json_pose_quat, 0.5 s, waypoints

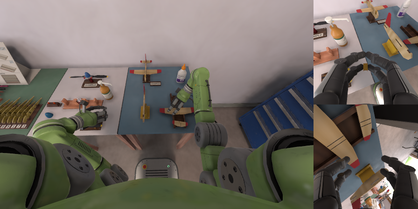R 449 -114 110, -29 48 -83, -81 33 48, 75, tips 18 -45 147, 18 45 147, -18 45 147, -18 -45 147. L 392 290 191, 69 -25 -67, -35 -94 0, 0, tips 18 6 146, 18 -7 146, -18 -12 147, -18 11 147. Base. Camera 102 -1 718, 53 -1 -85, -2 -100 0
{"right": {"position": [0.449, -0.114, 0.110], "rotation": [0.000, -0.496, 0.817, 0.295], "gripper": 0.075, "thumb": [0.018, -0.045, 0.147], "index": [0.018, 0.045, 0.147], "middle": [-0.018, 0.045, 0.147], "ring": [-0.018, -0.045, 0.147]}, "left": {"position": [0.392, 0.290, 0.191], "rotation": [0.070, 0.900, -0.161, 0.398], "gripper": 0.000, "thumb": [0.018, 0.006, 0.146], "index": [0.018, -0.007, 0.146], "middle": [-0.018, -0.012, 0.147], "ring": [-0.018, 0.011, 0.147]}, "base": [0.000, 0.000, 0.000]}

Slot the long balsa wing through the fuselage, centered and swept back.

{"right": {"position": [0.470, -0.186, 0.089], "rotation": [0.000, -0.670, 0.738, 0.074], "ring": [-0.018, -0.045, 0.146]}, "left": {"position": [0.391, 0.290, 0.191], "rotation": [0.070, 0.900, -0.162, 0.398], "thumb": [0.018, 0.005, 0.145], "index": [0.018, -0.004, 0.144], "middle": [-0.018, -0.004, 0.144], "ring": [-0.018, 0.004, 0.144]}}
